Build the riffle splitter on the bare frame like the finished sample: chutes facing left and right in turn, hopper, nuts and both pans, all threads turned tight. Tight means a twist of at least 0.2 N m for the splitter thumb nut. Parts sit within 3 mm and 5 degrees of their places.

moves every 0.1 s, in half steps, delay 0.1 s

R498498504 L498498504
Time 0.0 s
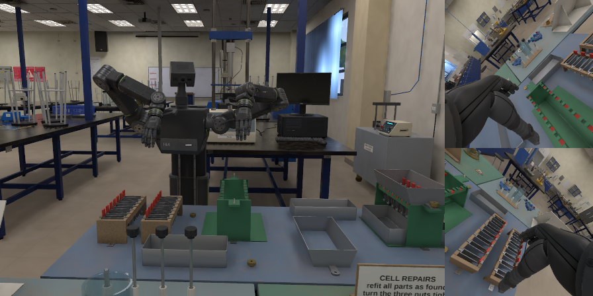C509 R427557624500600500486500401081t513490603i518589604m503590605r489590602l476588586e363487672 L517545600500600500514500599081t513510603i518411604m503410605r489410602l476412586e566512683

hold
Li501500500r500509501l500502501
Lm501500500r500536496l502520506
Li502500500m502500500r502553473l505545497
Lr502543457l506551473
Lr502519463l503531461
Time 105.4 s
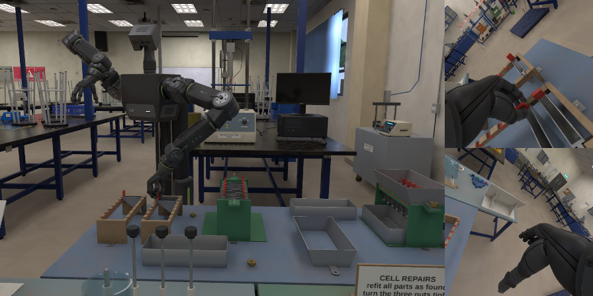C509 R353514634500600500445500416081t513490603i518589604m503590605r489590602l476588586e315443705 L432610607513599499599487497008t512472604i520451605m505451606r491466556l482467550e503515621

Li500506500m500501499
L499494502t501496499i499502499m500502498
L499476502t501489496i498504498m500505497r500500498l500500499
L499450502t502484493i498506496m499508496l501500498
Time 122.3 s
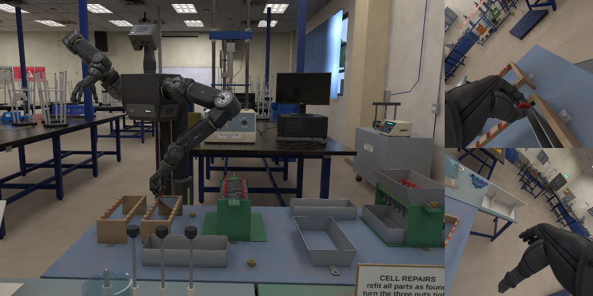C509 R353514634500600500445500416081t513490603i518589604m503590605r489590602l476588586e315443705 L432610617513599500599487496004t512470605i521454606m505453606r492466555l482467550e504515622

Lt501495498i499504498m500502498
L501496503t501488495i498506497m499503497r500500498l500500498
L500478504t502482492i497508496m499506495l501500498
L500450504t502481493m499506497r500500498
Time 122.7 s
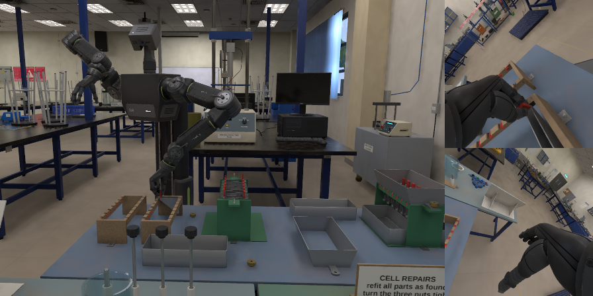C509 R353514634500600500445500416081t513490603i518589604m503590605r489590602l476588586e315443705 L432610617513599500599487496002t512471605i520457606m505455605r492466554l482467549e505514622

L498404504i498507497m500505498r500500498l501499498
L500364500t503482493m500504498r500500498
L505346496i499505497r500500498l500500498
L518348487
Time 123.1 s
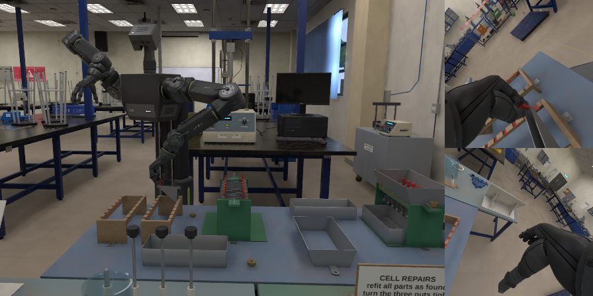C509 R353514634500600500445500416081t513490603i518589604m503590605r489590602l476588586e315443705 L432593616513599499599487497001t511470605i520458605m505455605r492466552l483466547e509507626

L552376467m499506497r500500498l500500498e541430567
L587406452501500498500e541436579
L627434459e543438601
L652450480m500506497r500499498l500499498
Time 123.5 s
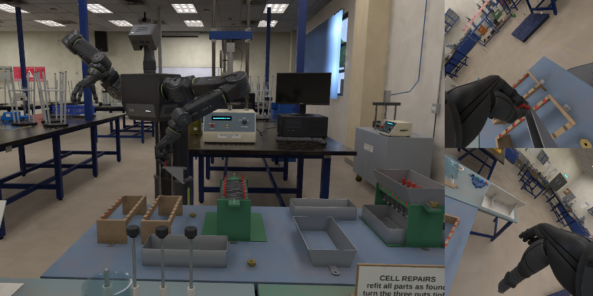C509 R353514634500600500445500416081t513490603i518589604m503590605r489590602l476588586e315443705 L442573610514599499599486497001t511470604i520458605m504455605r492466550l482467545e516494637

L667462510
L671472537
L670482560
L664490570t505482493r499499499l500499500
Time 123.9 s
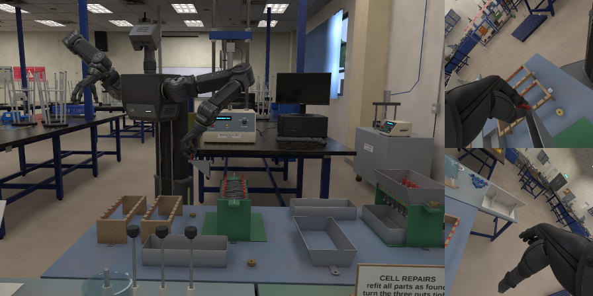C509 R353514634500600500445500416081t513490603i518589604m503590605r489590602l476588586e315443705 L470567612513599499599487497001t511470604i520458605m505455605r492465548l482466543e522483658

L653496575
L636504573
L598520558
L559532538
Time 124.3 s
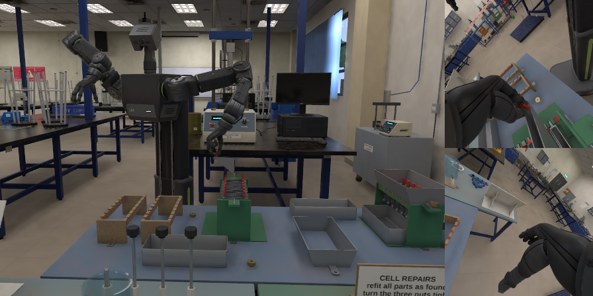C509 R353514634500600500445500416081t513490603i518589604m503590605r489590602l476588586e315443705 L495567624513599499599487497001t511470604i520458605m505455605r491465547l482465543e523480680

L526528519
L510516507
hold
hold
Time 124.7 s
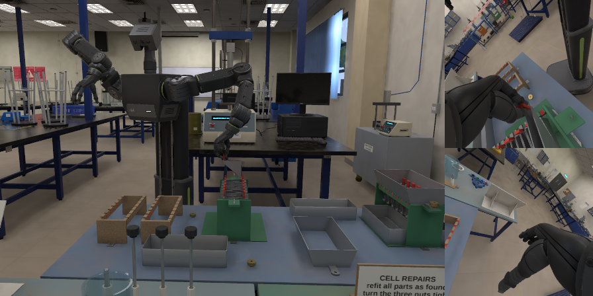C509 R353514634500600500445500416081t513490603i518589604m503590605r489590602l476588586e315443705 L500571627513599499599487497001t511470604i520458605m505455605r491465547l482465543e523482683

L500498504499500497500
hold
hold
hold
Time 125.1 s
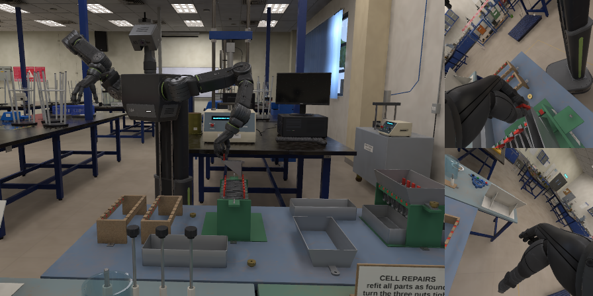C509 R353514634500600500445500416081t513490603i518589604m503590605r489590602l476588586e315443705 L501571627514599499599486497001t511470604i520458605m505455605r491465547l482465543e523481683

L497500501500494500500
L497502501500488500500
L496504500502480501500
L495506502501476503500
L495506502499476502500
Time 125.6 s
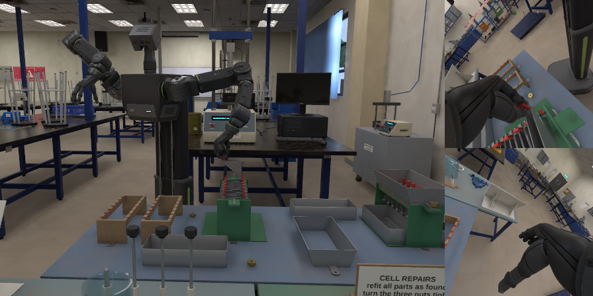C509 R353514634500600500445500416081t513490603i518589604m503590605r489590602l476588586e315443705 L500572627514599500599486502001t511470604i520458605m505455605r491465547l482465543e523481683

L497504501499480502500
L497502501500486500500
hold
Lt506482493i498505497m500505498r500499500
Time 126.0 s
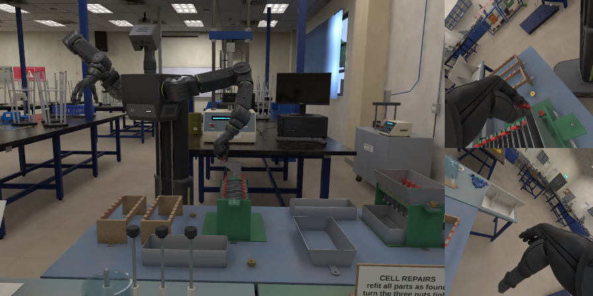C509 R353514634500600500445500416081t513490603i518589604m503590605r489590602l476588586e315443705 L500573627513599502598487515001t511470604i520458605m505455605r491465547l482465543e522481684

hold
hold
hold
hold
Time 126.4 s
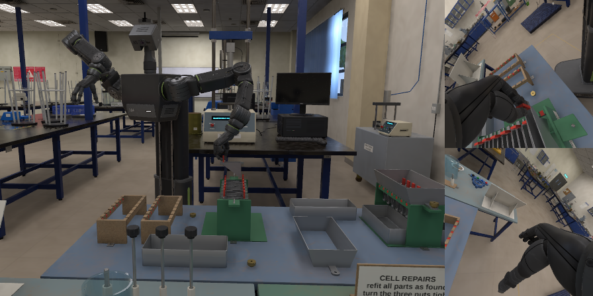C509 R353514634500600500445500416081t513490603i518589604m503590605r489590602l476588586e315443705 L500573627513599503598487516001t512470604i519458606m505455605r491464547l482465543e522481684

L498498504
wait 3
L501504503500504500500
L501510503500508500500
L501520503
L499522502500504500500
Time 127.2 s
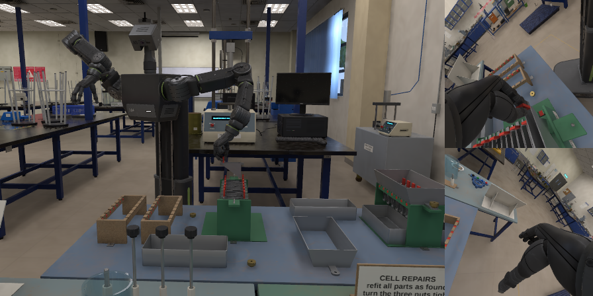C509 R353514634500600500445500416081t513490603i518589604m503590605r489590602l476588586e315443705 L500574627513599503598487513001t512470604i519458606m505455605r491464547l482465543e523482684

L499518502
hold
hold
hold
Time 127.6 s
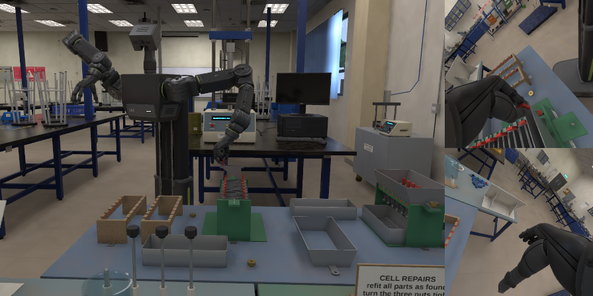C509 R353514634500600500445500416081t513490603i518589604m503590605r489590602l476588586e315443705 L500577627513599503598487512001t512470604i519458606m505455605r491464547l482465543e523484682

L504520505
L509544505
L512564504
L512568502
